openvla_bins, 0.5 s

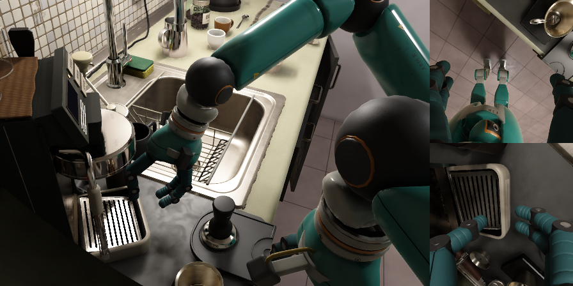R -114 90 638, -45 77 46, 82 15 56, 36, tips 0 -28 145, 12 26 147, -12 26 147. L 96 183 389, -9 76 64, -25 -64 72, 126, tips 0 75 145, 12 -74 147, -12 -74 147. Camera 565, 9 -76 -64

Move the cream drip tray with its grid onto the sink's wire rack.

117 150 142 135 142 114 43 128 133 128 128 122 128 128 122 128 128 128 128 128 128 128 255 128 128 128 128 128 128 128 128 128
